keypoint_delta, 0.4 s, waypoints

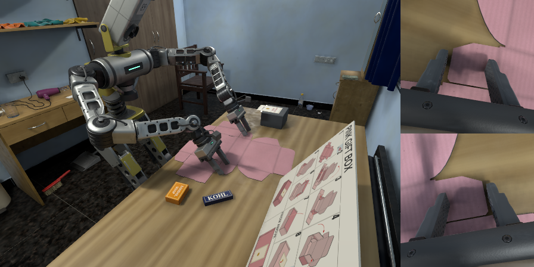R 57 510 632, 54 82 -21, -47 8 -88, 50. L 196 510 897, 48 82 -32, -46 -8 -88, 50. Base. Camera 528, -3 49 87, 100 6 0

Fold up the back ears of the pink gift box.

R505491508497500496502500504 L496491492500500503496500495 B500500500
